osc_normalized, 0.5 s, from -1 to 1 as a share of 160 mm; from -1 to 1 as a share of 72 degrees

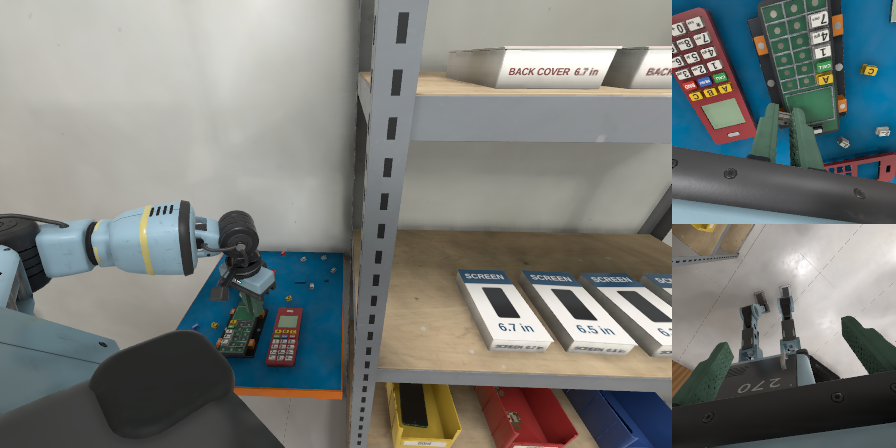R 264 -141 357, -1 0 -100, 0 -100 0, 110. L 366 473 57, 1 2 -100, -18 98 2, 13. Base. Head 39 32. Camera 151 57 548, 66 54 -52, 63 -78 0

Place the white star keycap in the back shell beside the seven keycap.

[0.000, 0.000, 0.000, 0.000, 0.000, 0.000, -1.00, -0.563, -0.096, 0.003, -0.003, 0.000, 0.325, 0.81, 0.000, 0.000, 0.000, 0.000, 0.000]
